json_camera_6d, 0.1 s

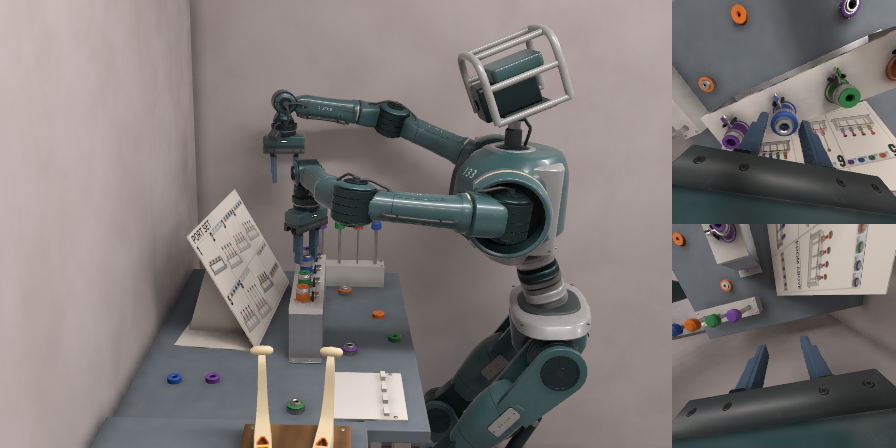R -140 -125 2015, 0 96 29, -100 -1 1, 45. L -73 78 1780, -2 95 30, -60 23 -76, 44. Base. Camera 1525, 2 -96 -29
{"right": {"position": [-0.140, -0.125, 2.015], "rotation": [-0.009, 0.288, -0.958, -1.000, -0.007, 0.007], "gripper": 0.045}, "left": {"position": [-0.073, 0.078, 1.780], "rotation": [0.797, 0.198, -0.571, -0.604, 0.230, -0.763], "gripper": 0.044}, "base": [0.000, 0.000, 0.000]}

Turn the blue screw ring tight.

{"right": {"position": [-0.140, -0.125, 2.015], "rotation": [-0.009, 0.290, -0.957, -1.000, -0.007, 0.007], "gripper": 0.045}, "left": {"position": [-0.073, 0.079, 1.781], "rotation": [0.992, 0.054, -0.114, -0.125, 0.302, -0.945], "gripper": 0.044}, "base": [0.000, 0.000, 0.000]}
